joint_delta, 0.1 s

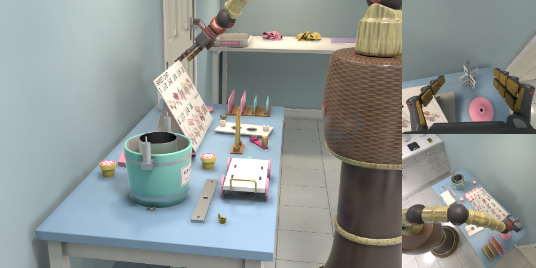R joints 47 58 15 64 91 22 67, 732 -585 247, 71 -19 -68, -27 -96 0, 122. Torso joints 398. Base. Camera 543 1639 662, 4 -94 -33, -100 -5 0

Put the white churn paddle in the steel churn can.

R490549478461478490529460 B500500500
